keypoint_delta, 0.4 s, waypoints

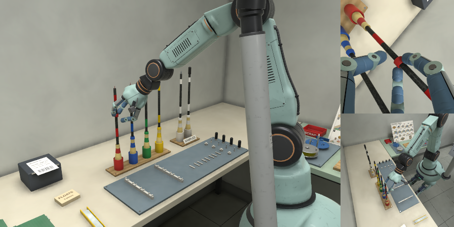R -192 361 1030, -63 72 28, -63 -69 35, 24, tips 0 -27 146, 14 9 150, -14 9 150. Base. Camera 603, 0 33 94, 100 -1 0

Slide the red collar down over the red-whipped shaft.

R507581491476472524499488511t500500501i494499498m506499498 B500500500
